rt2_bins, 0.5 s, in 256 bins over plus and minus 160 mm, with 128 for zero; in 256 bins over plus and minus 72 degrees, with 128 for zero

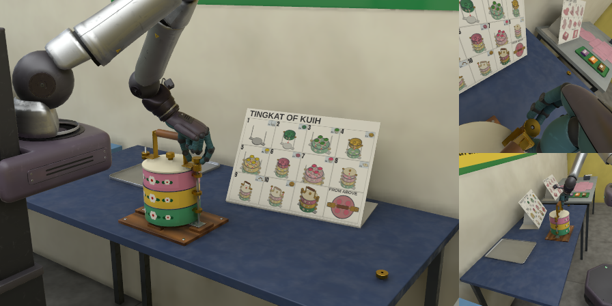R 472 -33 211, 16 7 -98, 42 -91 0, 22, tips 15 28 124, 24 65 126, 6 65 126, -10 42 56, -22 42 51. Base. Camera -583 -958 659, 75 58 -30, 61 -79 -1

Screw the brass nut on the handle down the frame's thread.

0 130 128 128 128 127 196 178 127 125 128 128 132 128 128 132 128 128 126 131 128 126 130 128 128 128
